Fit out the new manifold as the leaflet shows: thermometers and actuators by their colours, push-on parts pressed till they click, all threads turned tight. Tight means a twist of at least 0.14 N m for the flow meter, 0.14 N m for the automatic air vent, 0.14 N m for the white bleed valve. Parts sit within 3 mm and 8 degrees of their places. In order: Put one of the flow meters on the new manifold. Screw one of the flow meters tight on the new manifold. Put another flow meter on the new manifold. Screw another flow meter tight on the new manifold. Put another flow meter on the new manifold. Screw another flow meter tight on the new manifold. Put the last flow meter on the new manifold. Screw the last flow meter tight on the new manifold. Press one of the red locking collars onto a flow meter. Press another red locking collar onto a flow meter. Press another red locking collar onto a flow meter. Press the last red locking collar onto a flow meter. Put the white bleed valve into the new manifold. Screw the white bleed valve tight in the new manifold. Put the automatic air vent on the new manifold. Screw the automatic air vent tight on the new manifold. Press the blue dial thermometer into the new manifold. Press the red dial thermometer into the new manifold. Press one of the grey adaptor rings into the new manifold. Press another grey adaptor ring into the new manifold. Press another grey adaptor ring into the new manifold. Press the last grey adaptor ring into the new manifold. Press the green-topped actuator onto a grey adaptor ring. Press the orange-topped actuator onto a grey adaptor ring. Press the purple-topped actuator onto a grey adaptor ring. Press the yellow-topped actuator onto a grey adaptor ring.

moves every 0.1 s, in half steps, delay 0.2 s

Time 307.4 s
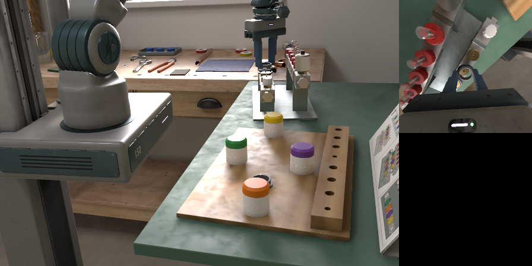C521 R546570554500600499413499451035e476466527

hold
hold
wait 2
R501510498
R501522498503500499500
R500530500
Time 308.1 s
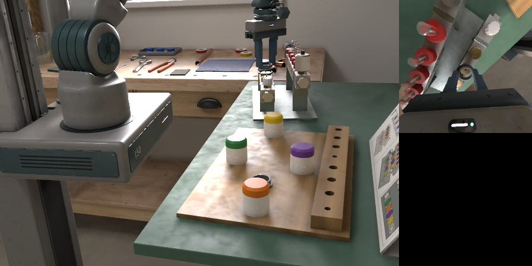C521 R546570554500600499413499451035e477466527

R500530500
R501528498
R501526498
R501528498
R501536498
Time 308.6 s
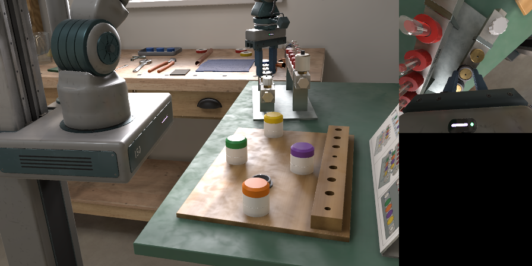C521 R546577554501600500413501451035e478468529

R501536498
R500536500497500501500
hold
hold
R500524500
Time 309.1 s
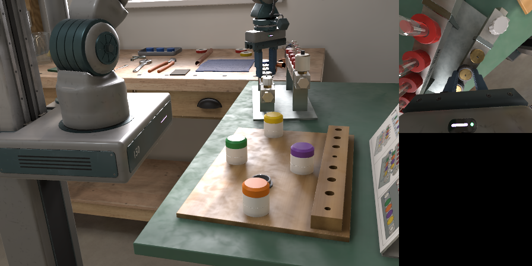C521 R546577554501600500413501451035e479469529

R500516500
R500506500
R501498498
R501496498
hold
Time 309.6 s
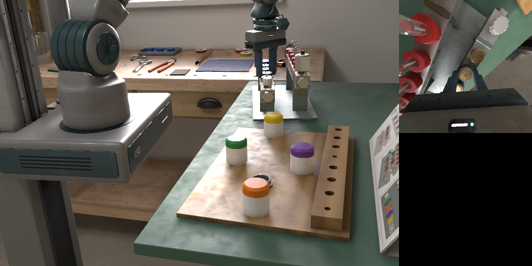C521 R546577554501600500413501451035e478468528

hold
hold
hold
R501496498499500502513
hold
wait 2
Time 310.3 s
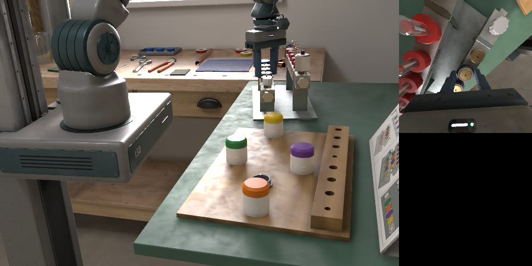C521 R547577554500600500413500451048e479468528

hold
hold
R498486495
R497472486500498500500
R492460456501496498500
R488460422500494500500
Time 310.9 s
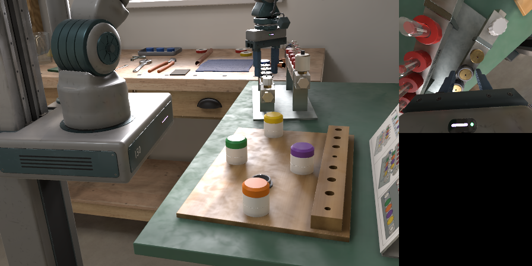C521 R546575553500600500413500451048e478466527

R483470392500492500500
R480484378500490500500
R479496375500488500500
R479502375500488500500e492470445
R479508373497490501500e495476448
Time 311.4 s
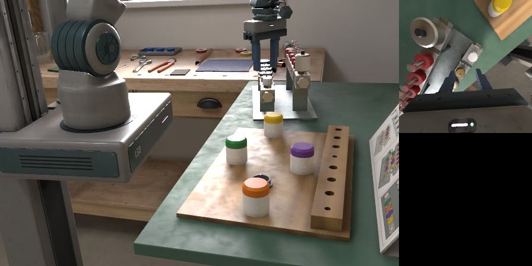C521 R543568530501600500416501445048e474455511

R478512373497490501500e500480446
R479514373500490500500e504484446
R479516373500490500500
R479520375498490499500
R479524375498488499500
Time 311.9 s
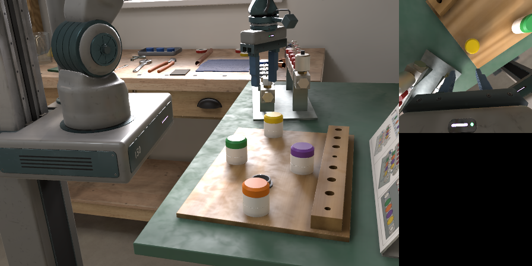C521 R537570497500600500422501437048e474450497

R481524376500490500500
R481526376500490500500
R480528378497490501500
R479532380497490501500
R480534378500490500500
